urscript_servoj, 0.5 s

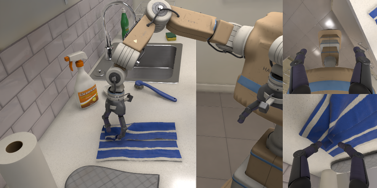R joints -56 137 29 81 -44 21 36, 491 -462 42, 23 2 -97, -6 100 0, 43, tips 0 -30 146, 0 30 146. L joints 137 -10 -100 95 -65 43 -70, 283 -11 189, 0 0 -100, 0 -100 0, 126, tips 0 75 146, 0 -74 147. Torso joints 515. Camera 855 124 669, -55 -62 -56, -72 69 -6
servoj([-0.9802, 2.3892, 0.4977, 1.4109, -0.7625, 0.3741, 0.6213]) # right
rq_move(167) # right
set_thumb([0.000, -0.030, 0.146]) # right
set_index([0.000, 0.030, 0.146]) # right
servoj([2.3889, -0.1674, -1.7491, 1.6594, -1.1425, 0.7516, -1.2171]) # left
rq_move(0) # left
set_thumb([0.000, 0.075, 0.146]) # left
set_index([0.000, -0.074, 0.147]) # left
set_torso([0.515])

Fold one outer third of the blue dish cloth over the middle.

servoj([-1.0406, 2.3809, 0.5032, 1.4068, -0.7159, 0.3355, 0.6325]) # right
rq_move(168) # right
